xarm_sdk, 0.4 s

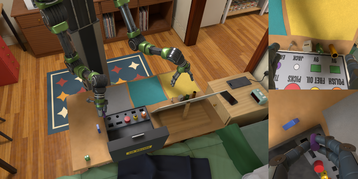R 516 -258 124, 0 0 -100, -72 70 0, 9, tips 0 -13 145, 12 12 146, -12 14 146. L 670 302 138, 19 -9 -98, 41 91 0, 126, tips 0 75 145, 12 -74 147, -12 -74 147. Base. Camera 1204 -511 1198, -51 38 -77, 63 78 -4
right.set_servo_cartesian([515.7, -257.9, 124.3, 180.0, -0.3, -134.3])
right.set_gripper_position(59)
right.move_thumb(0.0, -12.8, 145.0)
right.move_index(11.5, 12.4, 146.4)
right.move_middle(-11.5, 13.6, 146.1)
left.set_servo_cartesian([670.4, 301.7, 137.6, -179.7, 12.0, 156.2])
left.set_gripper_position(850)
left.move_thumb(0.0, 75.2, 145.4)
left.move_index(11.5, -74.1, 146.5)
left.move_middle(-11.5, -74.1, 146.5)
base.move(0.0, 0.0, 0.0)

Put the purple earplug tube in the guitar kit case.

right.set_servo_cartesian([541.0, -187.6, 115.0, 179.8, 0.1, -126.8])
right.set_gripper_position(0)
right.move_thumb(0.0, -5.9, 142.3)
right.move_index(11.5, 7.6, 144.5)
right.move_middle(-11.5, 8.7, 144.1)
left.set_servo_cartesian([670.5, 301.8, 137.4, -179.7, 12.0, 156.1])
